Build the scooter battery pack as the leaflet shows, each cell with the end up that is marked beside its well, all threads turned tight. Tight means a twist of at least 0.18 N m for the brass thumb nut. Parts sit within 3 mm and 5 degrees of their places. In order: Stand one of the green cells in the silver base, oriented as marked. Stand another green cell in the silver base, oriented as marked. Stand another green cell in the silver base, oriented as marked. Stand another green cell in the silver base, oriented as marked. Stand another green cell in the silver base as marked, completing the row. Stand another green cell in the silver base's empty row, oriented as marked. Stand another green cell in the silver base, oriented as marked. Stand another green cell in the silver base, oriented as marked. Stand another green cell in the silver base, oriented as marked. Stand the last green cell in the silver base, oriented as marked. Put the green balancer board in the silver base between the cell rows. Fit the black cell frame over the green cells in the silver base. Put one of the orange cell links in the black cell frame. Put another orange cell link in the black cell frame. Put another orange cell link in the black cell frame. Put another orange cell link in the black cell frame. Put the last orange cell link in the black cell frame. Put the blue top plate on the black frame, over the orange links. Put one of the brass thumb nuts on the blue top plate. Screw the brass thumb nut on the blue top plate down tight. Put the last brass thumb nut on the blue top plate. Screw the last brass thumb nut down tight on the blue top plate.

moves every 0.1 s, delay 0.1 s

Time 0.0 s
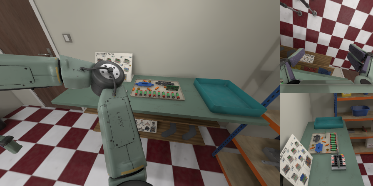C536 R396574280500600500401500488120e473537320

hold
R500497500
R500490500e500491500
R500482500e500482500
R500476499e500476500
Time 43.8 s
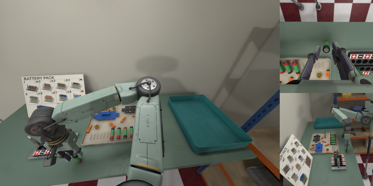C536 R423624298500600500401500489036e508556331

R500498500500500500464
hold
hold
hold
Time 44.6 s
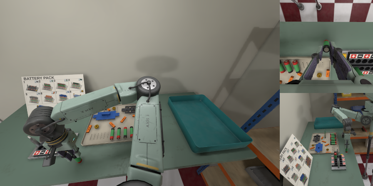C536 R423623298500600500401500489020e507556331

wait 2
R500493500
R500482500500501500500
R494469504500505500500
R484461509500511500500
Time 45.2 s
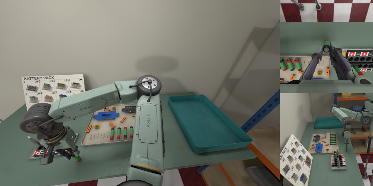C536 R423618299500600500400500491020e508554331

R472460516500519500500e477493500
R463469521500527500500e468497501
R458477524500531500500
R455478525500533500500e461493496
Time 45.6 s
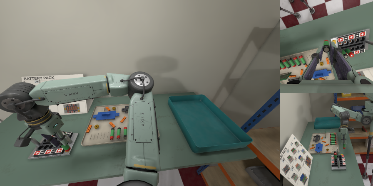C536 R411604306500600500402500521020e500550330

R454478525501534500500e458499496
R455481525501533500500e458497493
R455487525501532501500
R457498524501531501500
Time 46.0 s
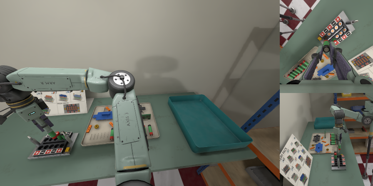C536 R392595316501600499423501564020e482548327

R467517519501524501500
R482538510501513501500
R495545504
R500536501
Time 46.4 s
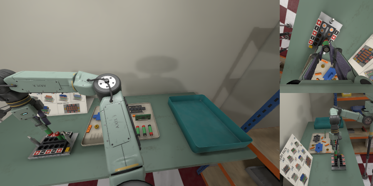C536 R381604322500600500444501583020e470550325

R501523500
R500510499500500500500
hold
hold
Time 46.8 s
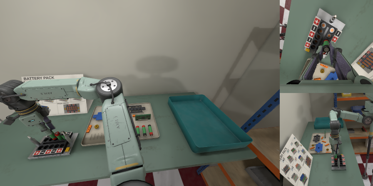C536 R381612322500600500444500583020e471555327

hold
hold
hold
R500501500
R500502500
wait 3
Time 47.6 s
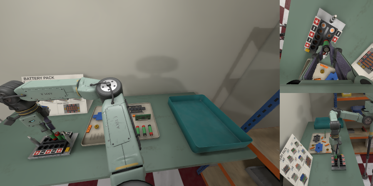C536 R381613322500600500444500583020e471555327

R500500500
R500502501
R500505502
R500506502
R500506501
R500505500
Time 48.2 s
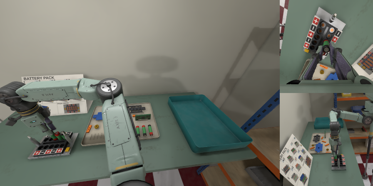C536 R381614323500600500444500583020e471556328

R500506500
R500506500
R500506500
R500506500
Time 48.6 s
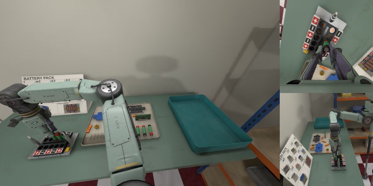C536 R381617323500600500444500583020e471557328

R500506500
R500505500
R500500500
R500498500
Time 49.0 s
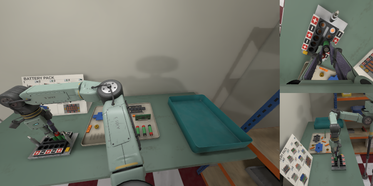C536 R381619323500600500444500583020e471558328

hold
R500499500
hold
hold
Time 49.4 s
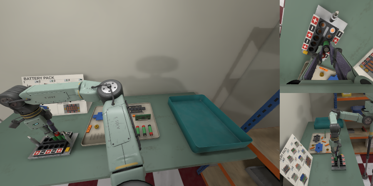C536 R381618323500600500444500583020e471558328

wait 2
R500501500
R500502499
hold
R500501500
hold
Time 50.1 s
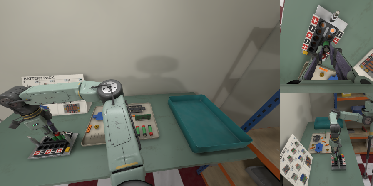C536 R381619323500600500444500583020e471558328

R500501500500500499510
R500501500500500499508
hold
hold
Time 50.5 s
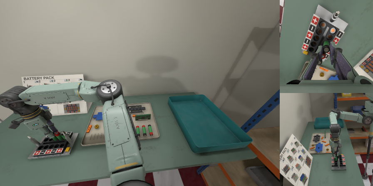C536 R381619323500600500444500583023e471558328

hold
R500492500
R500480500
R507468500501497500500
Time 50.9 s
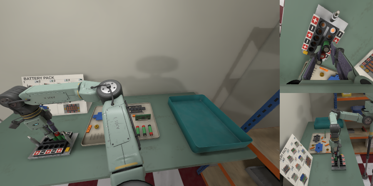C536 R381618323501600500444501583028e471558328

R518462501502493499500
R534470503503487497500
R547489504503481496500
R555504506504478495500
